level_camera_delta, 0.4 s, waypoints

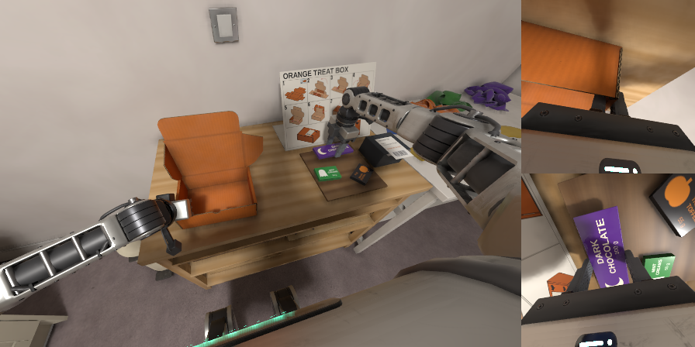R 292 468 524, 0 100 0, 26 0 -97, 58. L -245 473 260, -12 82 56, -98 0 -21, 9. Base. Head -15 50. Camera 516, 0 77 64, 100 0 0

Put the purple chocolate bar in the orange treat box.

R456458436499501500498 L500508500500499500491 B500500500
